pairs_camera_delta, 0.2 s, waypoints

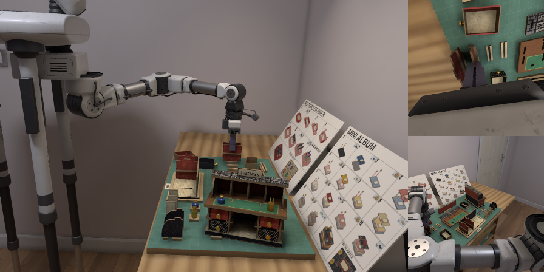R 116 45 1300, -3 96 29, -1 29 -96, 3. Base. Camera 506, 3 -96 -29

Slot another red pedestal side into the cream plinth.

position x=-3 y=-16 z=-11 rotation rx=+0.2 ry=+0.0 rz=-0.2 grip=-3 | base forward=+0 left=+0 turn_left=+0.0
